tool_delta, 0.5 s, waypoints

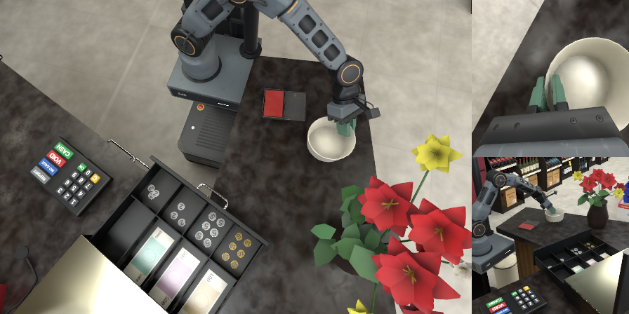R 313 724 316, 23 78 -58, -82 -16 -55, 11. Camera 781, -3 95 31, 100 4 0

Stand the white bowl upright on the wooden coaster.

R490488510500500500489
